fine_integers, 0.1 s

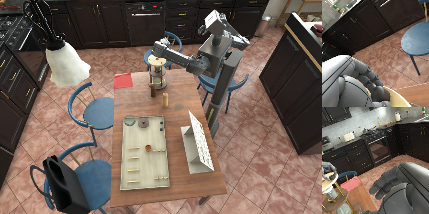R 301 -343 448, 8 86 -50, 100 -9 0, 27, tips 13 20 105, 18 59 106, 3 59 106, -11 60 102, -23 61 92. L 535 10 347, 0 0 -100, -91 41 0, 23, tips 15 -21 104, 20 -56 105, 4 -57 105, -9 -36 47, -18 -35 43. Base. Camera -268 1220 1516, 32 -49 -81, -84 -55 0
30105,-34254,44770,-16662,-15261,-9586,2712,1265,1952,10458,1772,5914,10567,300,5934,10578,-1061,5976,10247,-2315,6086,9222,53537,950,34743,17068,-26362,-76,2277,1533,-2107,10435,1992,-5596,10506,419,-5692,10530,-873,-3628,4684,-1843,-3531,4289,0,0,0

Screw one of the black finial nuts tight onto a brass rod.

30105,-34290,44771,-16662,-15263,-9585,2710,1252,1953,10458,1769,5912,10565,303,5932,10575,-1057,5904,10236,-2310,6095,9222,53569,787,34676,20358,-23903,-95,2957,1368,-1765,10453,1994,-5996,10503,519,-5992,10530,-873,-3528,4984,-1843,-3431,4489,-13,11,1
